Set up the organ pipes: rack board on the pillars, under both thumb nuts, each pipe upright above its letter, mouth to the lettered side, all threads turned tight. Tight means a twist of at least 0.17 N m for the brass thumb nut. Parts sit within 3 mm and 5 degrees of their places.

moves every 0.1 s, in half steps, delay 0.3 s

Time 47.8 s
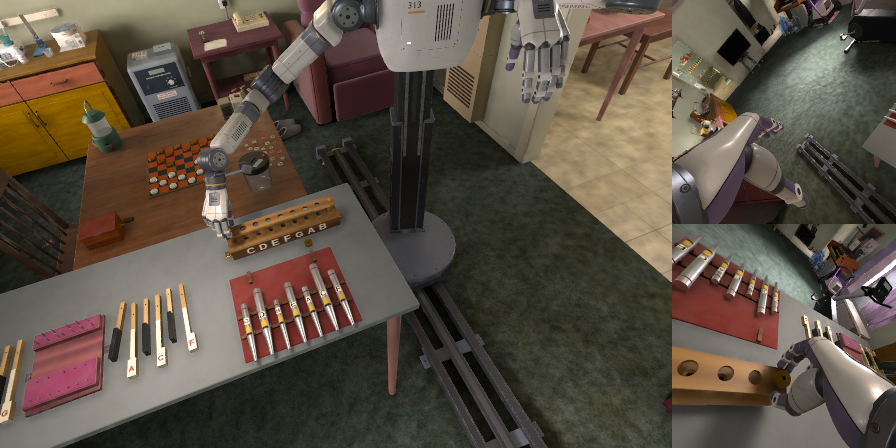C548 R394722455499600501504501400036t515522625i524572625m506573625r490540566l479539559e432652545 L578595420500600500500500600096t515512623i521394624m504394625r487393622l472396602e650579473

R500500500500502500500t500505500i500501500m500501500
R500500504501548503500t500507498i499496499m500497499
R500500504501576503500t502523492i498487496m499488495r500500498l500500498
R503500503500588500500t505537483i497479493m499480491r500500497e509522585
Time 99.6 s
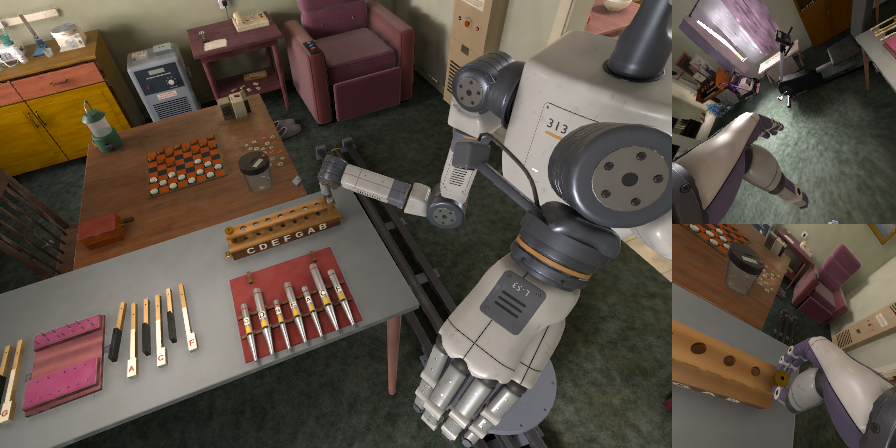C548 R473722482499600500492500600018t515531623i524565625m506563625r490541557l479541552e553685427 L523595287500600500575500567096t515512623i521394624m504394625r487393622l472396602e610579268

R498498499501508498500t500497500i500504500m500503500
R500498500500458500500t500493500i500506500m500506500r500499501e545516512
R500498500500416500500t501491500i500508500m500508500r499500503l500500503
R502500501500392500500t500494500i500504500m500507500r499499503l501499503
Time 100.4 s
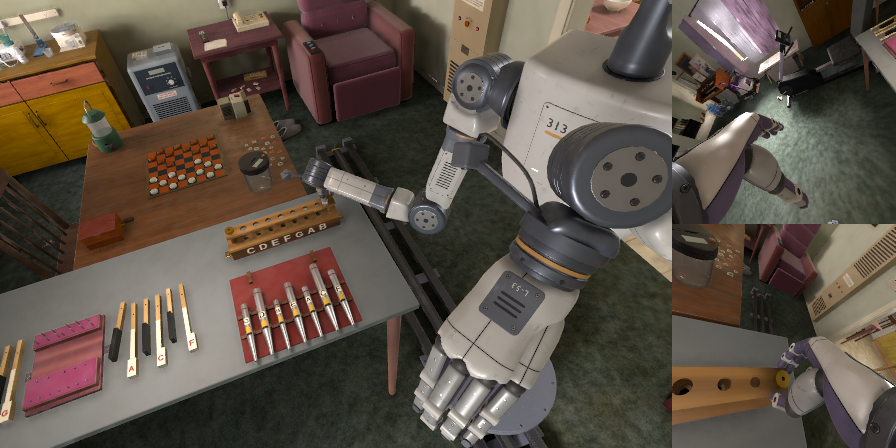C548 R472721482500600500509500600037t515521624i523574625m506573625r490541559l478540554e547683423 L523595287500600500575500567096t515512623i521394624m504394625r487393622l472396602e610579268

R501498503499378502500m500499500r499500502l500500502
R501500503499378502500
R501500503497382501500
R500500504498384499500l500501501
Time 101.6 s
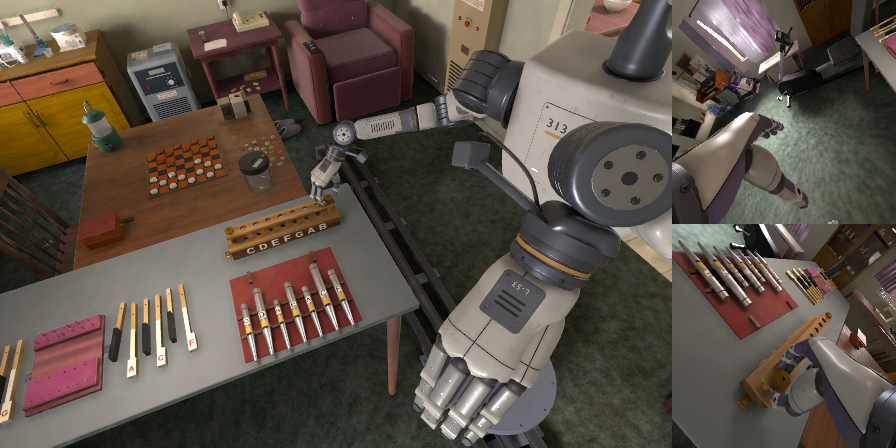C548 R473722482501600502427502432036t515522624i523573625m506572625r490540566l478539559e567655494 L523595287500600500575500567096t515512623i521394624m504394625r487393622l472396602e610579268

R501498503500494500500t500505500
Rt500511497i499492498m500493497r500500499
R500500500500500500500t502525491i498485495m500486494r500500497l501500498
R500500500500508500500t503530487i497481493m499482492
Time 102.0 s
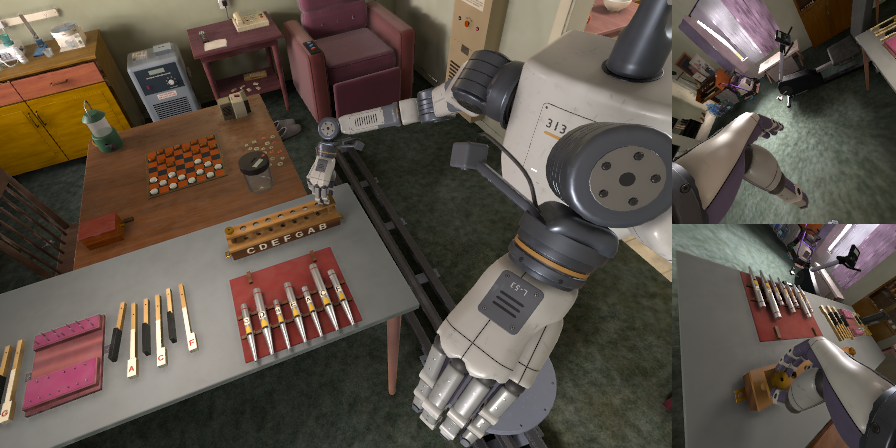C548 R472721482500600500457500410023t515527625i524565626m506564626r490540566l478539559e557652496 L523595287500600500575500567096t515512623i521394624m504394625r487393622l472396602e610579268

R500498500500528500500t503526490i498484495m499486494r500500497l501501497
R502498501500554500500t503524491r500500497
R503500499500582500500t502522492i498485495m501489495l501500498
R503500499500600500500t502519494i498488496m501490496r500500497l500500498e581526475
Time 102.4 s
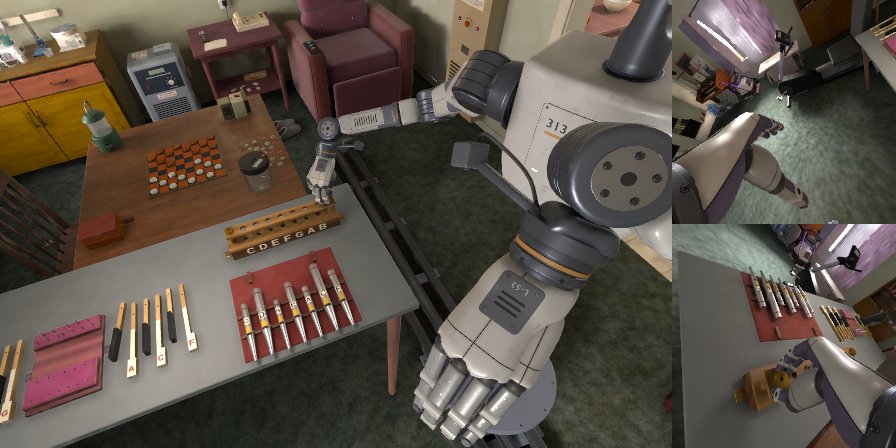C548 R472722482500600500457500410018t515529624i524563625m506562625r490540564l479539558e557653496 L523595287500600500575500567096t515512623i521394624m504394625r487393622l472396602e610579268

R503500499500606500500t502516495i498490497m500492497l500500498
R503500499499606502500t502513497i499491498m500493498r500501497l500500498e565558434
R503500497501608503500t502511497i499492498r500501497l500501498
R501500496502608501500t502511497m500494498l500501498
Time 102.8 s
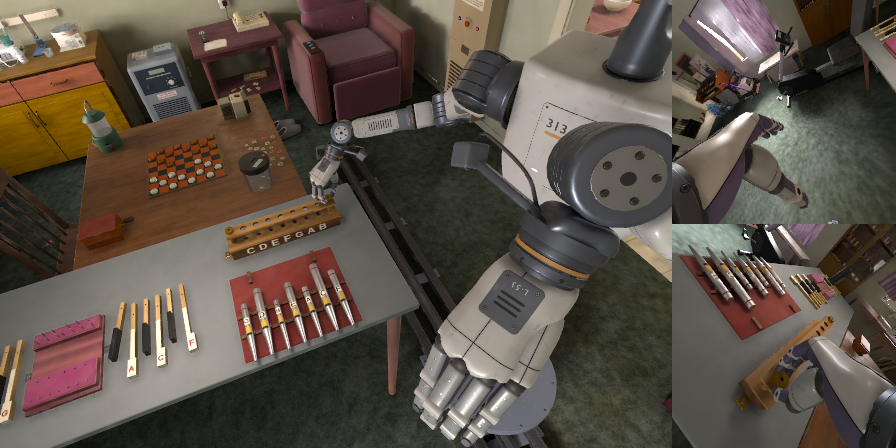C548 R473722482500600500419501442018t514529624i524563626m506562625r490540561l479540555e569656493 L523595287500600500575500567096t515512623i521394624m504394625r487393622l472396602e610579268

R501500496500614500500t502509498i499493498r500501498l500501498e495598341
R500500496500618500500t503508498m500494498
R500500496501620498500t502508498i499494498m500495498r500501499l500501499
R500500496501624498500t502507498r500502499
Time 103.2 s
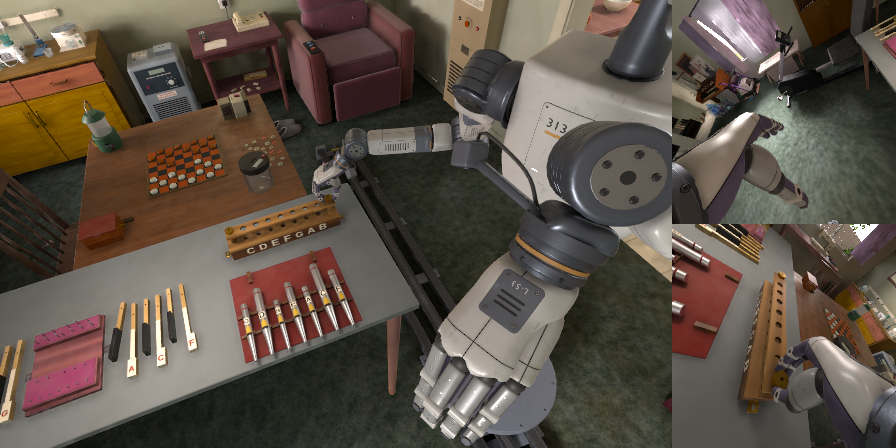C548 R473721482500600500401499511019t514529624i524563626m506562626r490541558l478541552e579670476 L523595287500600500575500567096t515512623i521394624m504394625r487393622l472396602e610579268

R498500495501622498500e397524366
R498500495501624498500t503510498i498493498m499494498
R498500495501622498500t503515496i498491497m499493497
R496500494501622498500t503518495i498490497m500491497e369476434
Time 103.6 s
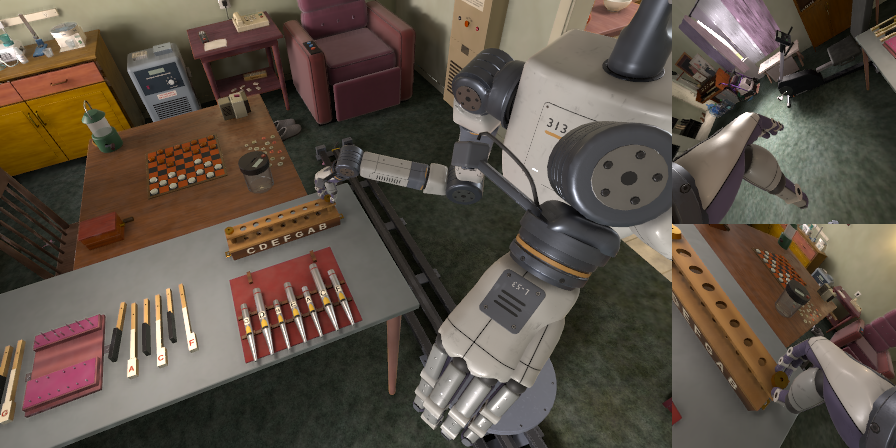C548 R473721483499600500439500580020t515528624i524563626m507562626r490542557l478542551e569684443 L523595287500600500575500567096t515512623i521394624m504394625r487393622l472396602e610579268

R495500496501608498500t501509498i499495499m500496499
R495500496501586498500t500499500i501500500m501500500
Rt500497500i500502500m500502500
R497500497498494499500t500495500i500504500m500504500
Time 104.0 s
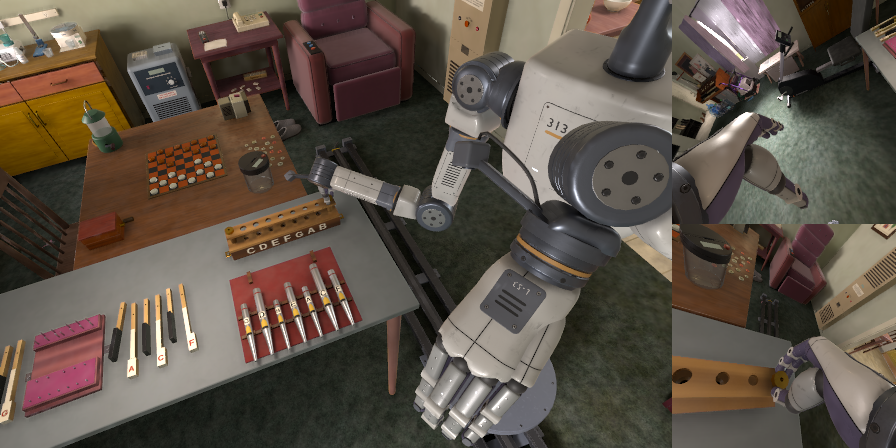C548 R473722482499600500519500598019t515528624i524563626m506562625r490543556l478542551e545683425 L523595287500600500575500567096t515512623i521394624m504394625r487393622l472396602e610579268

R498500499498444499500t501491500i500509499m500510499r500499502l500499501
R501500498498406499500t501495500i500508499m500510499r500498504l501498505
R503500499501386498500i500505500r500499503l500499503e620530550
R503500499501378498500m500502500r500499506l501498506
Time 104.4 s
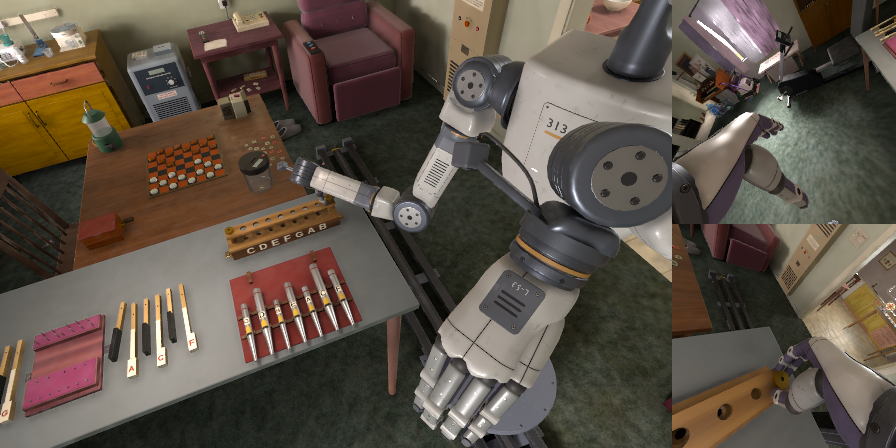C548 R472722482499600501550500586025t514526624i524566626m506565626r490543556l478542551e535680422 L523595287500600500575500567096t515512623i521394624m504394625r487393622l472396602e610579268

R502500501500378500500i500499500m500499500
R501500503499378502500m500498500r500499505e612490614
R501500503500378500500r500500502l500500502
R501500503500378500500r500500502
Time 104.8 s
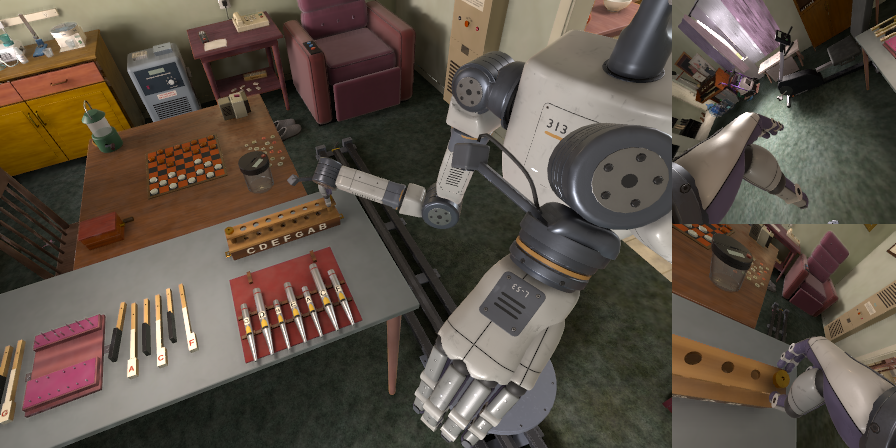C548 R473722482500600501493499600038t515521624i524573625m506575625r490541560l478540554e555685430 L523595287500600500575500567096t515512623i521394624m504394625r487393622l472396602e610579268

R501500503498378499500
R501500503497384501500
R499498502497388501500
R499500502498392499500e473398638
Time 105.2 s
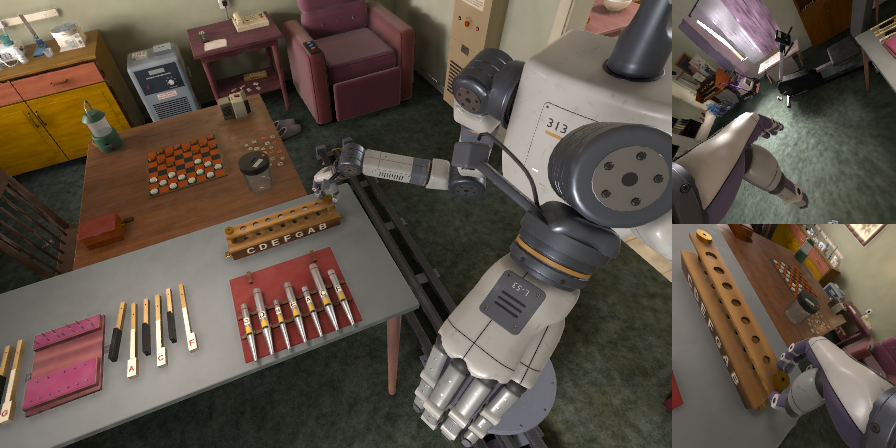C548 R473722482500600502415499553037t515521624i524572625m506573625r490541565l478539559e575680455 L523595287500600500575500567096t515512623i521394624m504394625r487393622l472396602e610579268

R499500504498394499500e448414602
R497500503498396499500
R497498501498394499500t500502500i500498500m500498500
R497498501498406499500t500508500i500492500m500492500
